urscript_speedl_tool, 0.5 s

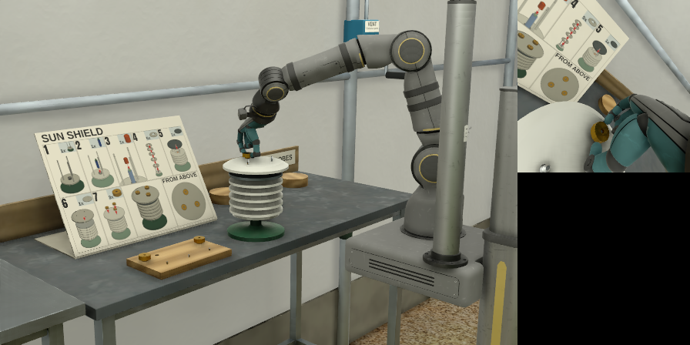R -26 330 1628, 1 100 0, -47 1 88, 20, tips 13 16 91, 14 61 92, 5 37 56. Base. Camera 1355, 0 22 98, 100 0 0

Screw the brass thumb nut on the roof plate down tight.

speedl(in_tool([0.002, 0.004, 0.001, 0.00, 0.00, -1.55]), a=5)
rq_move(194)
set_thumb([0.002, 0.002, 0.000])
set_index([0.000, 0.000, 0.000])
set_middle([0.000, 0.000, 0.007])
set_base([0.000, 0.000, 0.000])
